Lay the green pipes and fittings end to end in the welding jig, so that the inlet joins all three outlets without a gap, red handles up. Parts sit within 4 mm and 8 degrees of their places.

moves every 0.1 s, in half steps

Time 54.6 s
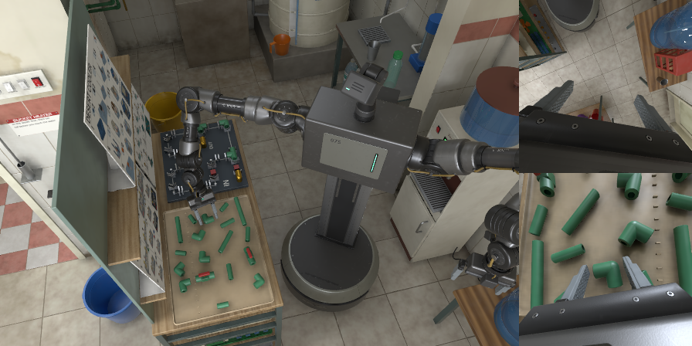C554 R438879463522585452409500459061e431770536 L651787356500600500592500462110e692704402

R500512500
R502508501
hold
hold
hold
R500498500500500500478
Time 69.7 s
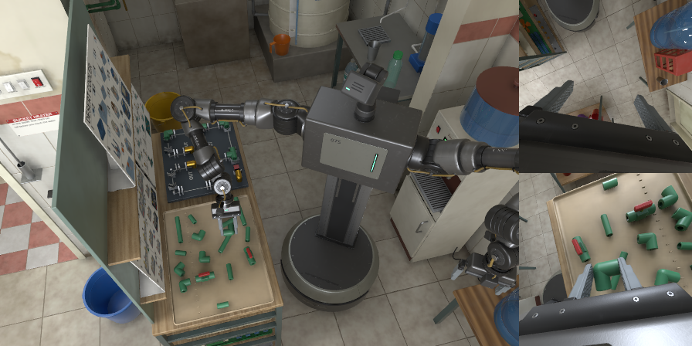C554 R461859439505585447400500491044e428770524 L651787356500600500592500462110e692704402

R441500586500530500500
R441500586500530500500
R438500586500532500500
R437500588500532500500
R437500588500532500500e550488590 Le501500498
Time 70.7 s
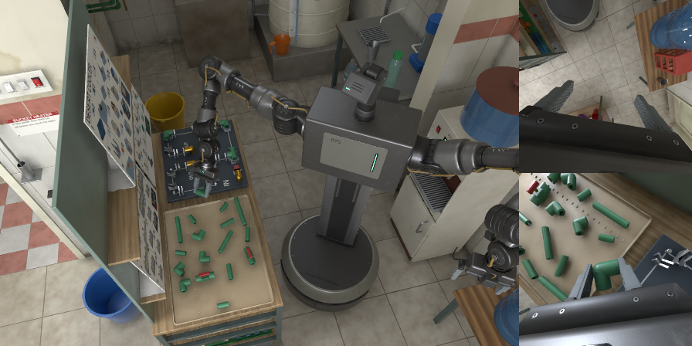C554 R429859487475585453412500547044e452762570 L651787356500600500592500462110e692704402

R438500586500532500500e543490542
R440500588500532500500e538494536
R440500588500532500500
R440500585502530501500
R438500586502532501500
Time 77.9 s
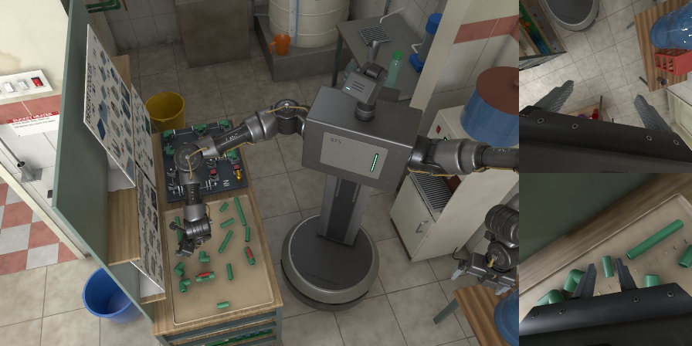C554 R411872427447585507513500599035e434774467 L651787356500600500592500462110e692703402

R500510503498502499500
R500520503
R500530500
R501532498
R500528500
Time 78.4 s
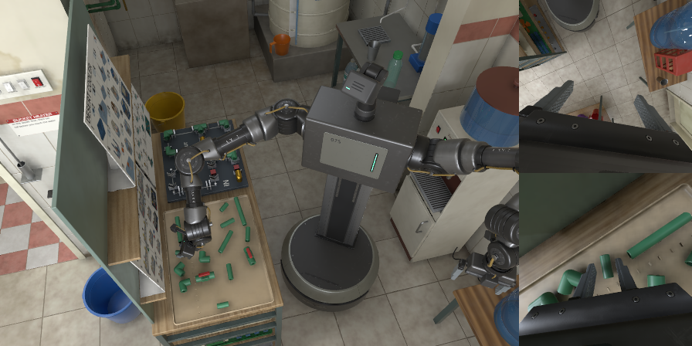C554 R411878428448585507514500599035e435778466 L651787356500600500592500462110e692703402

R500520500
R502514501
R500508500
hold
hold
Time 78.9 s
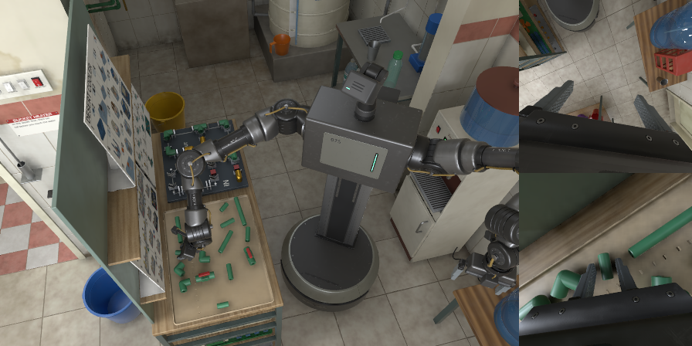C554 R411881428448585507514500599035e435780466 L651787356500600500592500462110e692703402

R502500501500500500474
hold
hold
hold
R500498500
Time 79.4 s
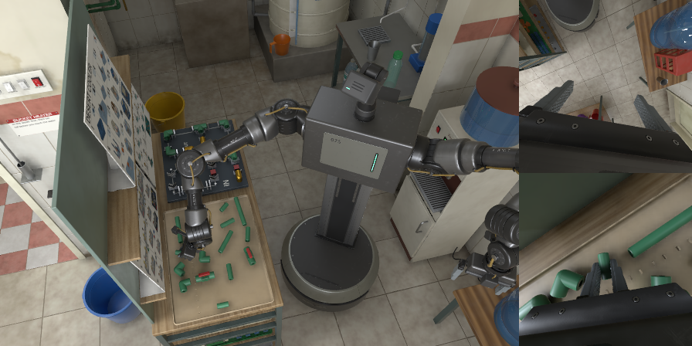C554 R411881428448585507514500599019e435780466 L651787356500600500592500462110e692703402

R500486500
R500472500
R499448504
R498430513
R496420532500498500500e479448542
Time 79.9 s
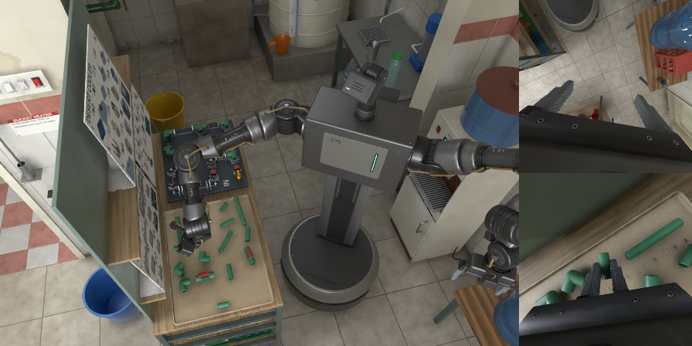C554 R411871429448585507514501599019e433774469 L651787356500600500592500462110e692703402

R493426552500496500500e475448561
R490446577500494500500
R487470595502492501500
R485488604502492501500
R486498606501492498500
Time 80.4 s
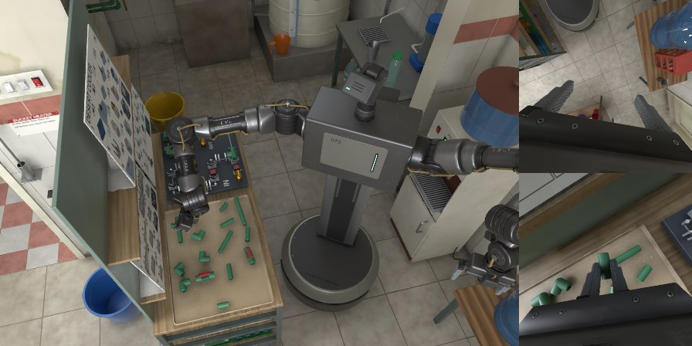C554 R409859449447585504508500600019e426766493 L651787356500600500592500462110e692703402

R487502608500492500500
R489500606500492500500
R489500606500492500500
R487500608500492500500
R487500608500490500500
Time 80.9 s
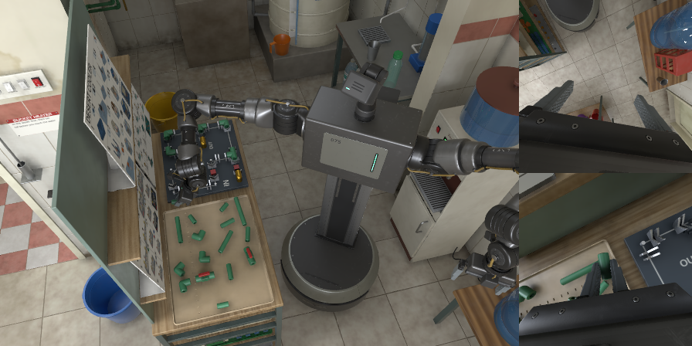C554 R406859478447585500500500600019e429767529 L651787356500600500592500462110e692703402

R486500609500490500500e558512653
R486500609500492500500
R487500605499492502500
R487500608499490502500
R489498606500490500500e593510609
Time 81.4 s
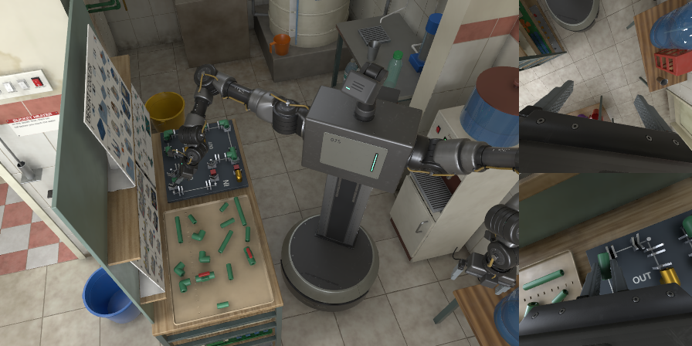C554 R402859507447585496492500600019e449770566 L651787356500600500592500462110e692703402

R489498606500490500500e594510592
R489500606500492500500e587504577
R487500608500492500500e581498562
R486500606500490500500
R487500605499490502500
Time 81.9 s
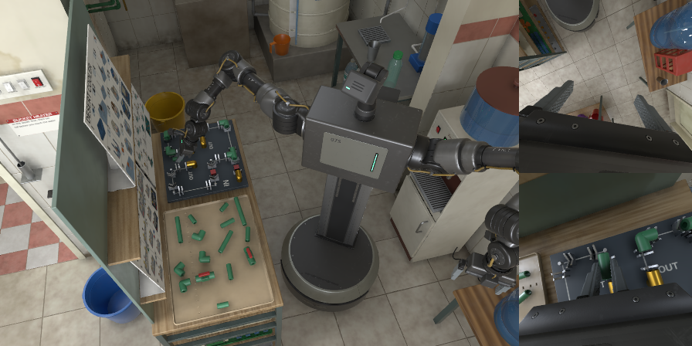C554 R399859536449585491484500599019e471770585 L651787356500600500592500462110e692703402

R489500596499492502500
R492506581502494501500e539500521
R493514560502496501500
R495522536500498500500
R497528520
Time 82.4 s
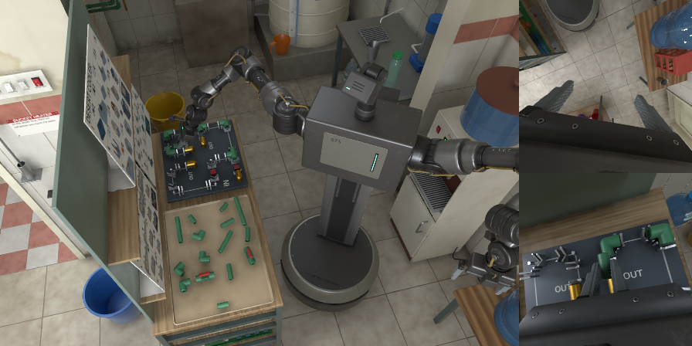C554 R397862555448585488478500598019e480770590 L651787356500600500592500462110e692703402

R498522506
R500516500
hold
hold
hold
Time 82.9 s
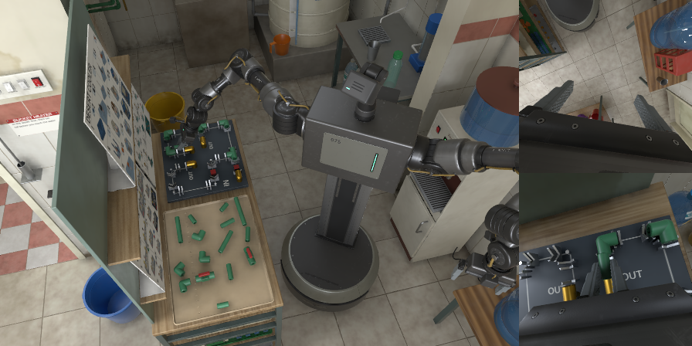C554 R397865556448585488478500598019e480773589 L651787356500600500592500462110e692703402

R500504500
R499510502500498500500
R499518502
R500524500
R500524500
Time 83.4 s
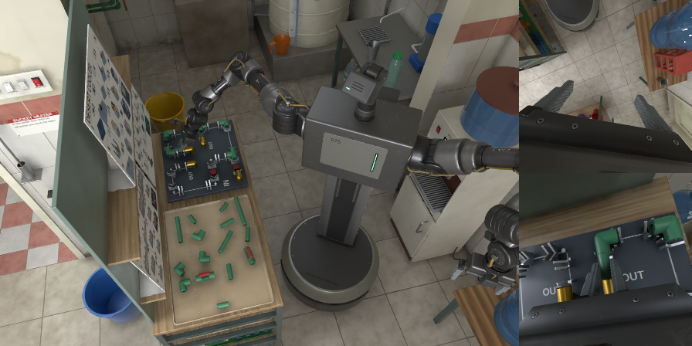C554 R397870556449585488478500597019e479775589 L651787356500600500592500462110e692703402

R500522500
R503518500
R502512501
R500506500
hold
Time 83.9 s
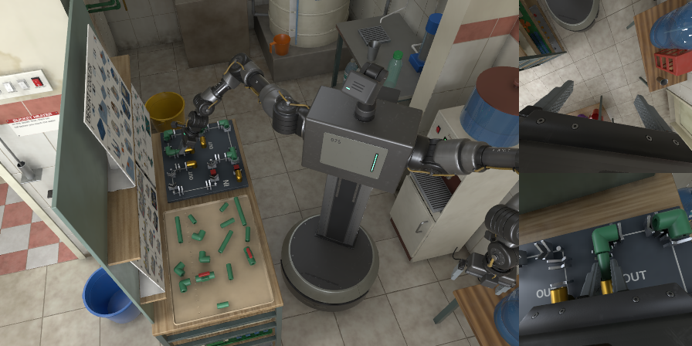C554 R397873556449585488478500597019e479778588 L651787356500600500592500462110e692703402

R500500500
hold
R500500500500500500510
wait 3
R500498500
R500488500e503496502
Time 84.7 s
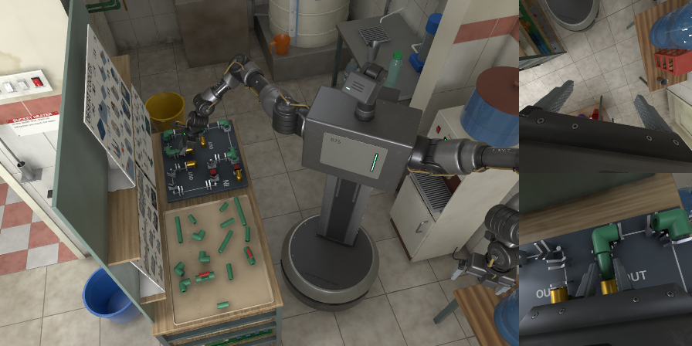C554 R397873556449585488478500597029e479778588 L651787356500600500592500462110e692703402

R500472500e506490505
R502452497500502500500
R504438488501504498500
R509446472501510496500
R512464454500516493532
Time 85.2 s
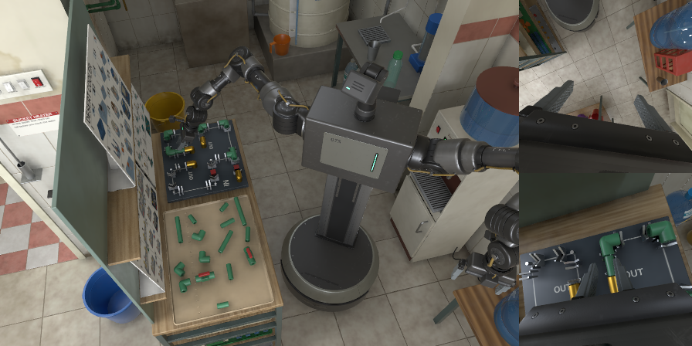C554 R398861553449586490481500598029e479770589 L651787356500600500592500462110e692703402

R518484436503524490500
R522496419502530487500
R526500412501534486500e417494444
R525500409499534484500e412500434
R526500407499534484500
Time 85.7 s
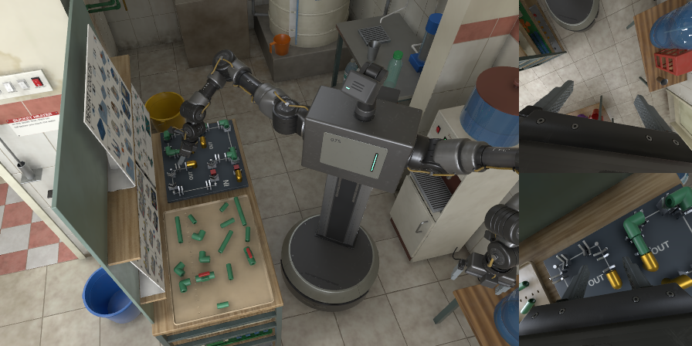C554 R404859533458591503508501600061e461767578 L651787356500600500592500462110e692703402

R527502406499534484500
R527502406498534483500
R527500406498536483500
R528500409496536485500
R529500407494536485500
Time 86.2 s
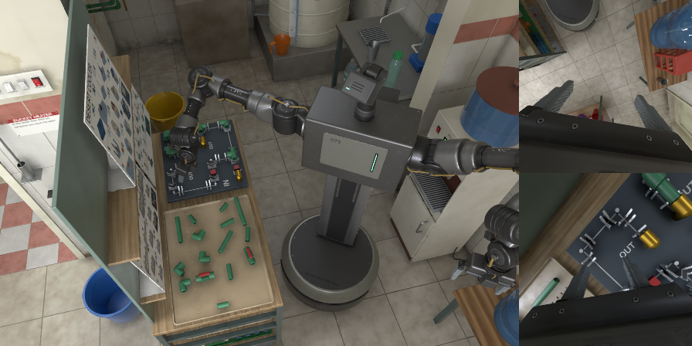C554 R411859508474596511539500592061e439766553 L651787356500600500592500462110e692703402

R528500409494534485500
R528500409492534487500
R529500407492534487500
R529500407491534488500
R528500409490534487500
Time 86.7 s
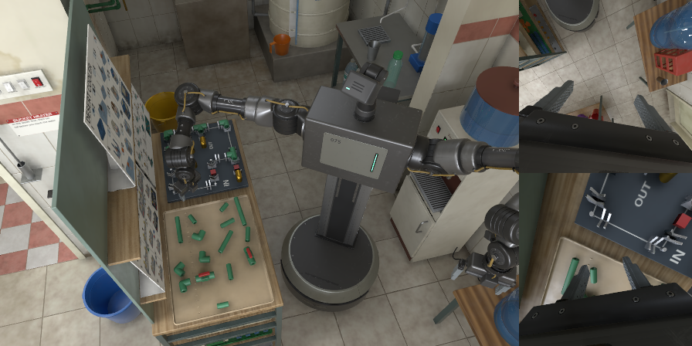C554 R418859483489599510566500575061e430767530 L651787356500600500592500462110e692703402

R527500410488534489500
R526498407488534489500
R528500409487534490500
R528500409489534492500e492498437
R527500410488534493500e496498442
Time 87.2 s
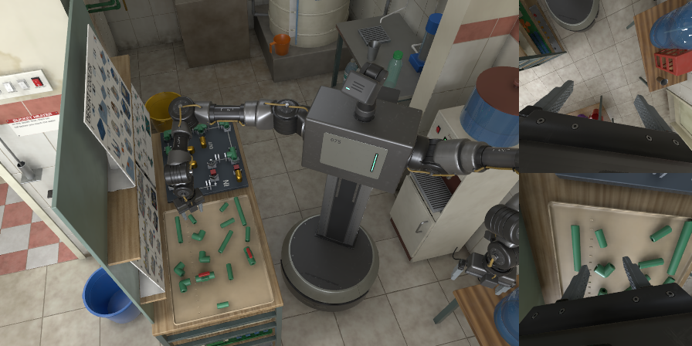C554 R425859458500600501587500550061e426767513 L651787356500600500592500462110e692703402

R528498409485534494500e496500445
R530500410485534494500
R528504409486534495500
R527514410485534496500
R525530416485532496500
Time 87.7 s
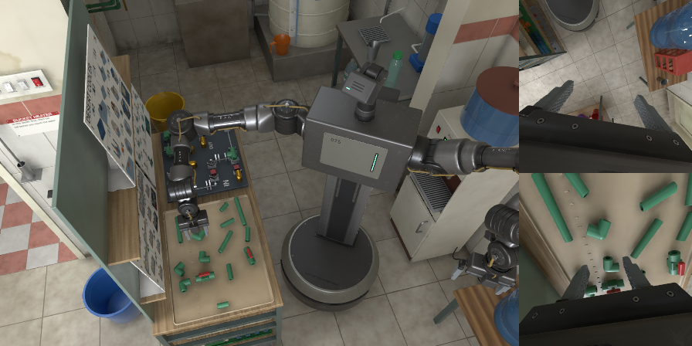C554 R432860433502599488598500520061e426769498 L651787356500600500592500462110e692703402

R522542427487528498500
R516548442490522500500
R511548458492514501500
R505536479494508501500
R502522494
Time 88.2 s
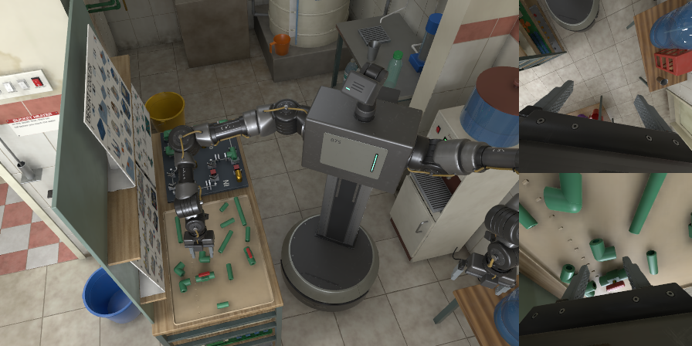C554 R436871419501598480600500502061e428776488 L651787356500600500592500462110e692703402

hold
hold
R500500500
hold
R500502500
R500508500
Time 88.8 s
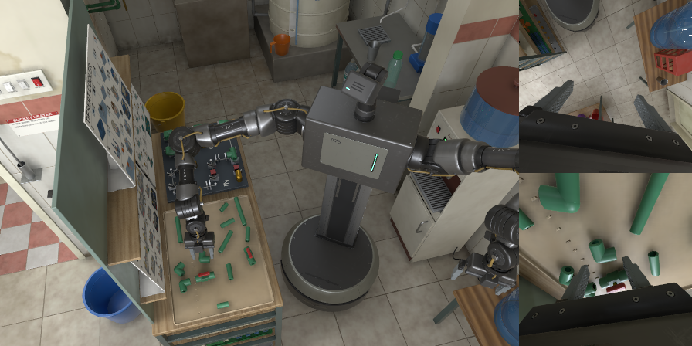C554 R436873419500598479600500502061e428777488 L651787356500600500592500462110e692703402

R500518500
R500524500
R500526500
R499524502
R499518502
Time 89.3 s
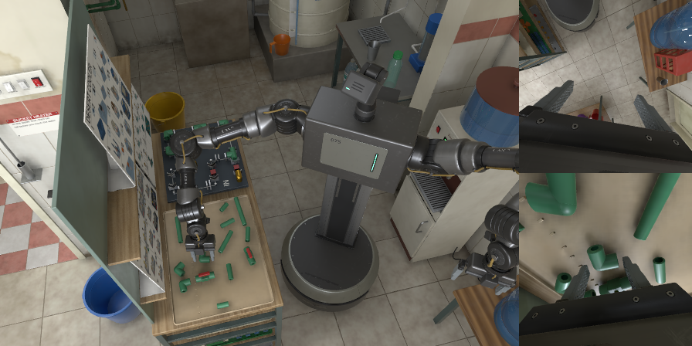C554 R436879419500598479600500502061e429780486 L651787356500600500592500462110e692703402

R500510500
R500506500
hold
hold
R500500500500500500478
hold
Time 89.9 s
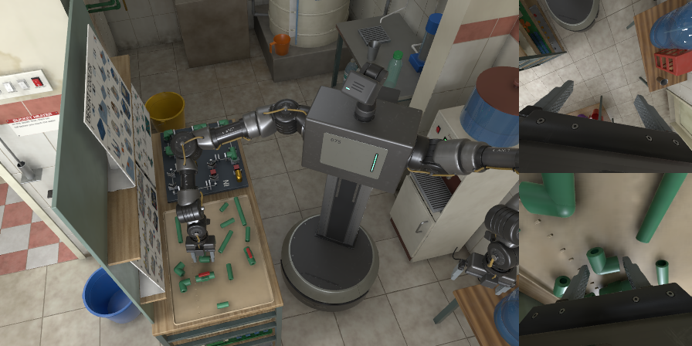C554 R436881419500598479600500502061e429781486 L651787356500600500592500462110e692703402

hold
hold
hold
hold
R502498501500500500492
R502488501
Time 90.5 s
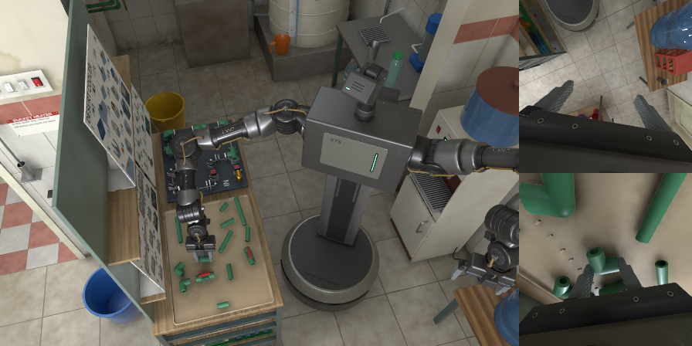C554 R436880419500598479600500502045e429781486 L651787356500600500592500462110e692703402

R500474500
R499452504500502500500
R500432513500504500500
R500424527500510500500
R498426546501514498500
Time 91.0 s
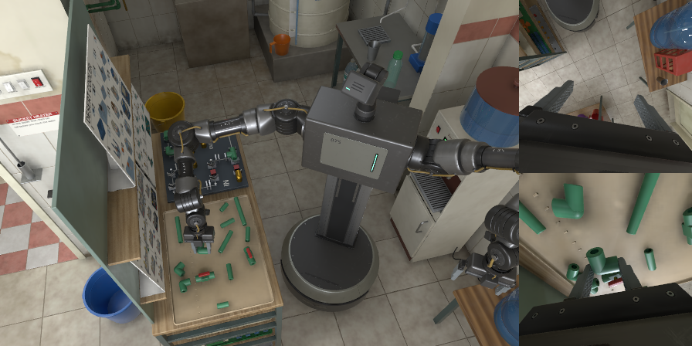C554 R436865423499598479600501496044e427775492 L651787356500600500592500462110e692703402

R499446569501520498500
R498468586501528498500
R497488598500532500500
R498498603500532500500
R498500603500532500500
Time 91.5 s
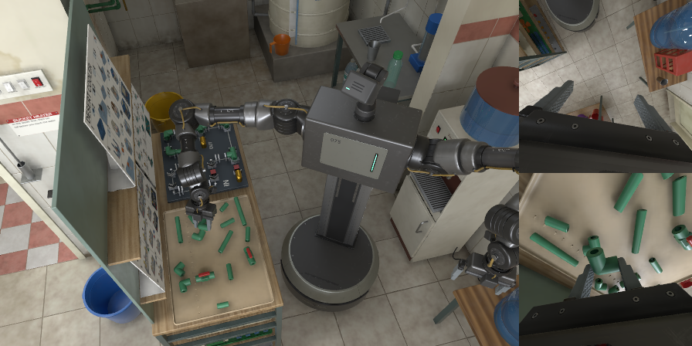C554 R436859447493598480595500470044e426770514 L651787356500600500592500462110e692703402

R497500605501534498500
R497500605501534498500
R499500606500532500500
R500500604500532500500
R498500603501532498500e537480592
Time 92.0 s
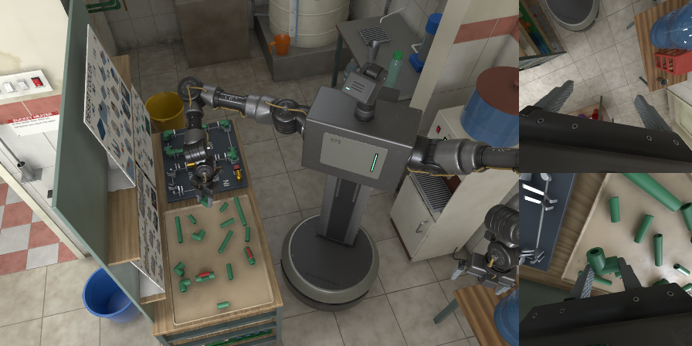C554 R436859476488598483582500443044e433765540 L651787356500600500592500462110e692703402

R498500603501534498500e542482591
R498500603500534500500e549482591
R498500603500532500500
R498500603500532500500
R495500604500532500500
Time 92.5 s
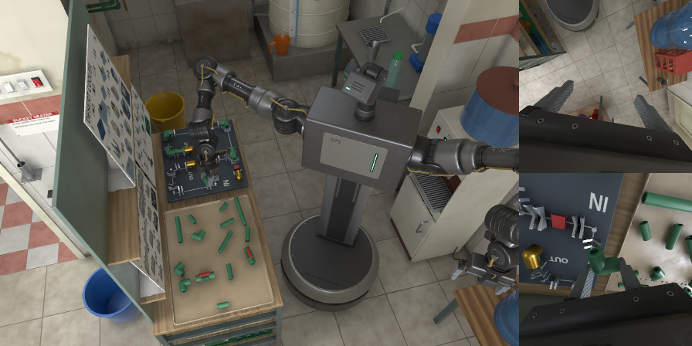C554 R435859504484598487560500420044e446760563 L651787356500600500592500462110e692703402

R495500604500532500500e570478577
R497500602500534500500e572484571
R498500603500534500500e574488565
R499500599500532500500
R498502590502528501500
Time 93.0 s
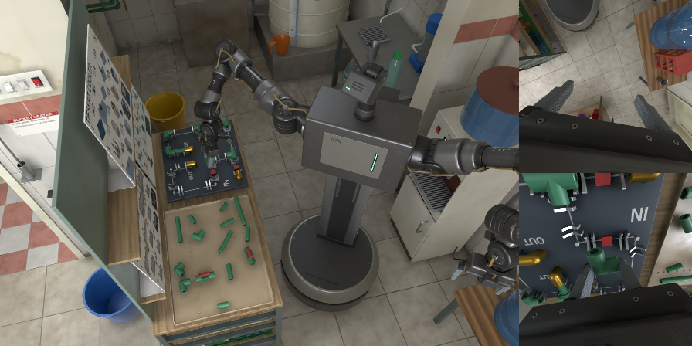C554 R435859531480598493533500406044e466755581 L651787356500600500592500462110e692703402

R498510573502524501500
R498518556500518500500
R499526534500510500500
R500530517500506500500
R500526507
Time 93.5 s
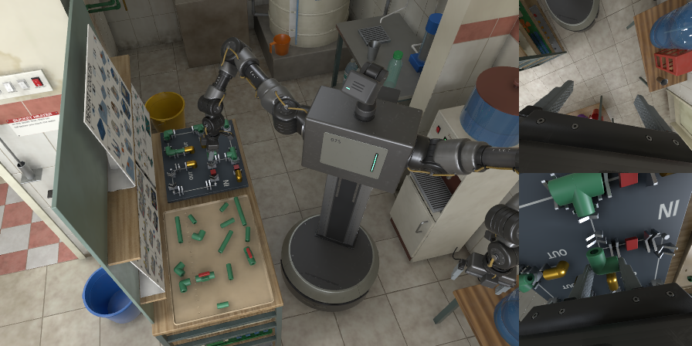C554 R435865542480598495522500402044e473756586 L651787356500600500592500462110e692703402

R500516500
hold
R500502500
R500500500
hold
R500500500
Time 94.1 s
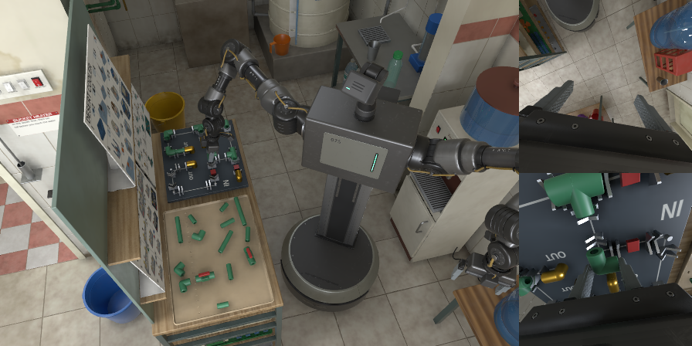C554 R435867542480598495522500402044e473758586 L651787356500600500592500462110e692703402

R500504500
R498508499501500498500e494512498
R498514499
R500520500
R500522500
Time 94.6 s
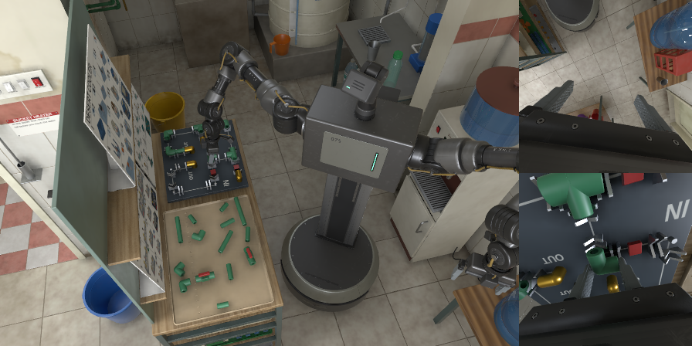C554 R434870542480598496522500402044e472761585 L651787356500600500592500462110e692703402

R502520501
R500514500
R500510500
hold
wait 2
R500500500500500500510
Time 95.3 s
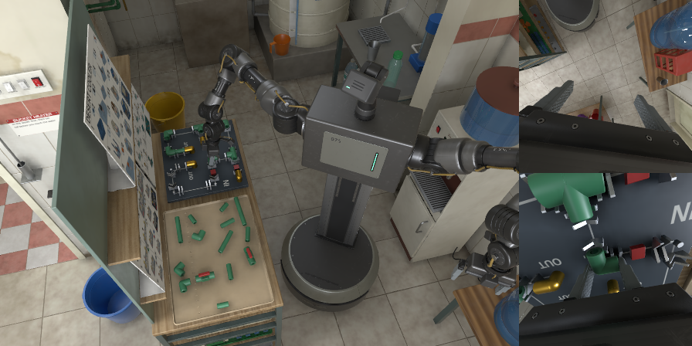C554 R434873542480598496522500402044e471763585 L651787356500600500592500462110e692703402

R500500500500500500509
hold
hold
R500498500
R500488500
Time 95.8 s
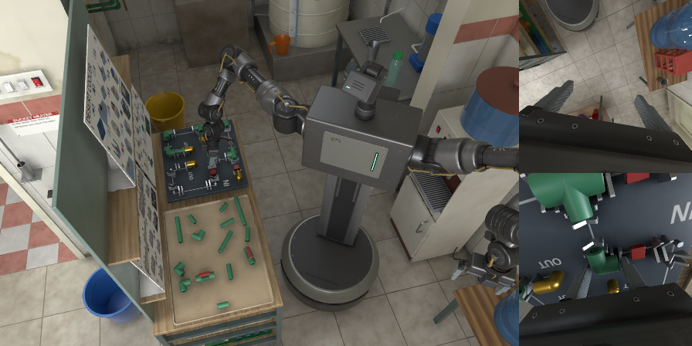C554 R434873541480598496522500402053e471763585 L651787356500600500592500462110e692703402

R501474498
R501454496500498500500
R501440488500496500500
R500446473500492500500
R497460453500486500507
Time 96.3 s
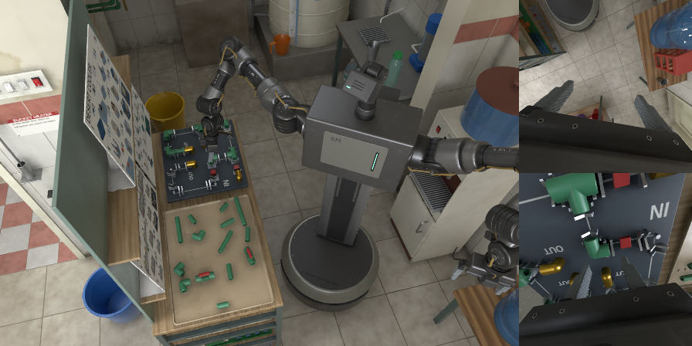C554 R435860537480598495526500403053e471754585 L651787356500600500592500462110e692703402

R492480430500480500500e455500469
R493494412500474500500e441516459
R494500401500470500500
R493500395500470500500
R495500396500470500500
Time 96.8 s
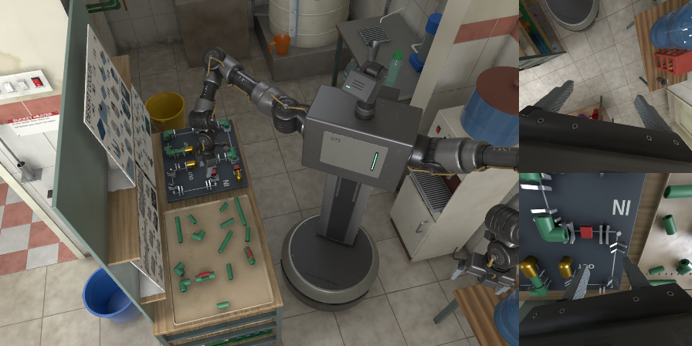C554 R432859513482598490549500413060e455756572 L651787356500600500592500462110e692703402

R495500396500470500500
R494500394500468500500e436528422
R495500396500468500500
R493498395499470502500
R493500398500470500500
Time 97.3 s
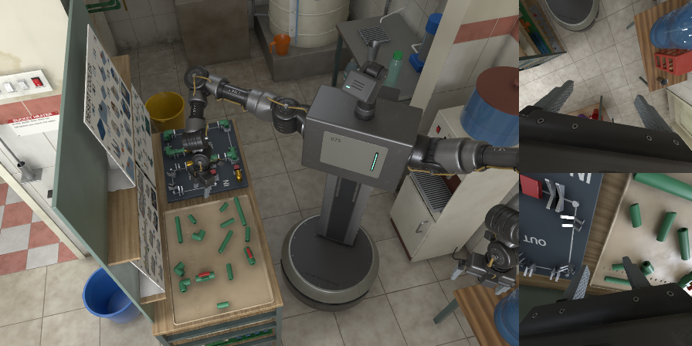C554 R430859485485598485572500431060e439762552 L651787356500600500592500462110e692703402

R493500395500468500500
R495500396500470500500
R494508394498470499500
R493518398500470500500
R495532406499472502500
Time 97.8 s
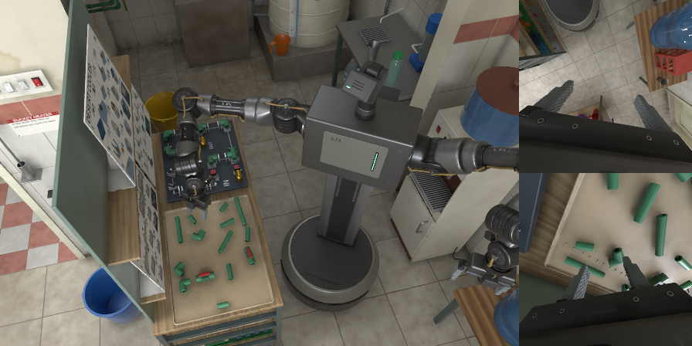C554 R428862457491598482589500454060e429767527 L651787356500600500592500462110e692703402

R495542416499474502500
R496546438500480500500
R497542458500488500500
R498532479499494502500
R500520493
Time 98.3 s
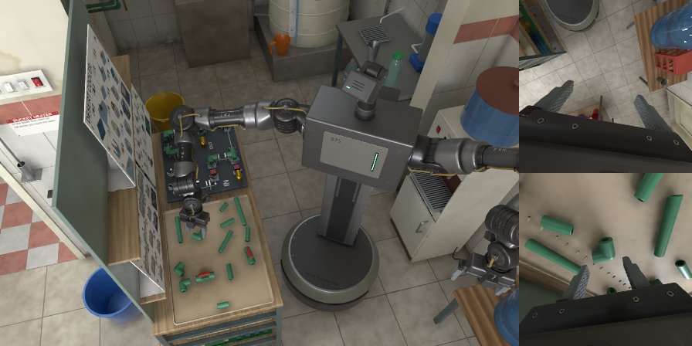C554 R427872444493598481594500466060e427773511 L651787356500600500592500462110e692703402

R501508498
hold
R499500502
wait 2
R500500500
R500504500
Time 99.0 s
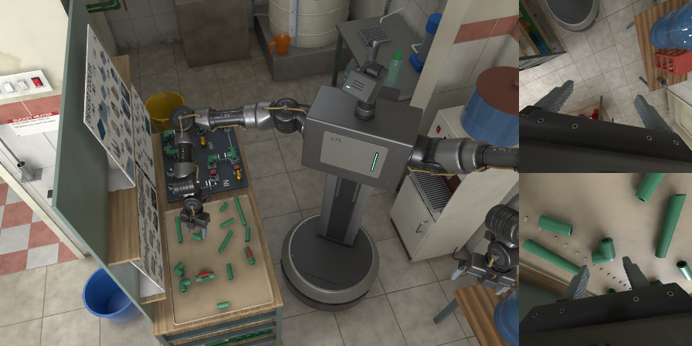C554 R427873444493598481594500466060e427774511 L651787356500600500592500462110e692703402

R500512500498500499500e499496494
R497522500e500502490
R497524500
R502524501
R500520500
